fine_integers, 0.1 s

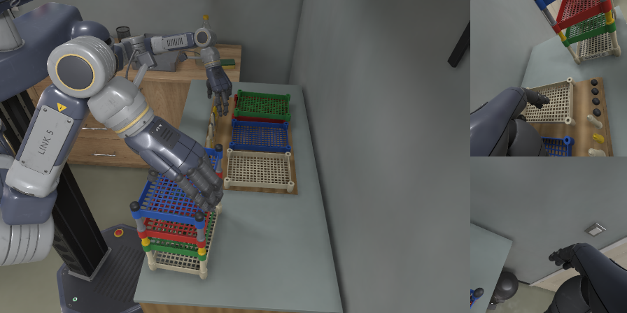R 561 -208 525, 0 0 -100, 100 0 0, 96, tips 15 -12 123, 21 106 124, 4 106 125, -13 107 122, -28 104 102. L 393 414 227, 0 1 -100, -71 71 0, 96, tips 15 12 123, 24 -105 124, 6 -106 125, -10 -39 68, -21 -39 61. Base. Camera 733 -520 945, -19 68 -71, 95 30 4
56062,-20831,52462,-22203,-22202,23,9600,1494,-1203,12306,2111,10565,12424,395,10633,12532,-1255,10669,12163,-2815,10436,10223,39265,41432,22733,-12053,28977,88,9600,1483,1235,12279,2390,-10542,12443,609,-10646,12523,-986,-3943,6777,-2114,-3874,6081,0,0,0

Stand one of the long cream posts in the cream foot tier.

56059,-20838,52465,-22204,-22203,4,9600,1492,-1200,12307,2112,10562,12425,393,10631,12533,-1256,10666,12164,-2816,10434,10224,39286,41411,22693,-12052,28976,92,9600,1485,747,12375,2392,-10358,12496,612,-10459,12520,-1002,-3980,6668,-2120,-3919,5954,3,15,0
